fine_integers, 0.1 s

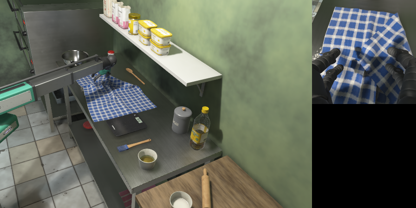R 303 914 73, -52 32 -79, 52 86 0, 88, tips 18 -52 147, 18 52 147, -18 52 147, -18 -52 147. Camera 1059 -688 1039, -15 81 -56, 97 24 9
30320,91413,7332,-6714,-24042,-2286,8816,1826,-5214,14679,1842,5201,14685,-1842,5180,14653,-1842,-5150,14710

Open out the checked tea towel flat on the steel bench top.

29744,91507,6591,-6849,-24574,-2153,8051,1826,-4514,14679,1842,4801,14685,-1842,4780,14653,-1842,-4850,14710
